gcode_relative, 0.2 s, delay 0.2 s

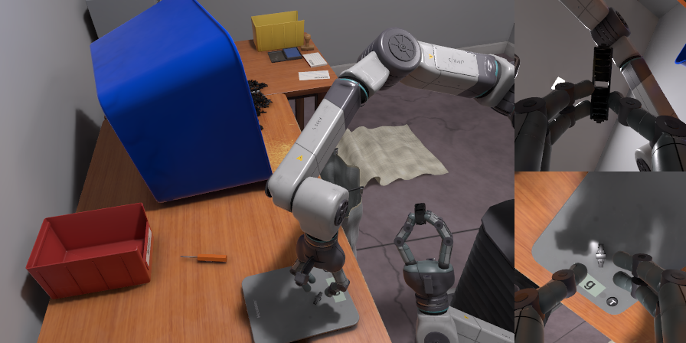R 668 19 816, 0 0 -100, 77 -64 0, 25, tips 0 -22 145, 12 20 147, -12 21 147. L 455 -15 927, 1 -59 81, 87 -40 -30, 12, tips 0 15 145, 12 -14 146, -12 -14 146. Camera 806 457 1512, -6 -76 -64, -99 15 -8

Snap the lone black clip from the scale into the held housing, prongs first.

T1 G91 G1 X-0.5 Y-0.4 Z-10.2 A-0.1 B0.1 C-0.6 S16.4
T1 M100 (thumb) 0.0 0.4 0.6
T1 M100 (index) 0.0 0.3 0.1
T1 M100 (middle) 0.0 0.3 0.1
T2 G91 G1 X0.0 Y0.0 Z0.0 A0.0 B0.0 C0.0 S0.3
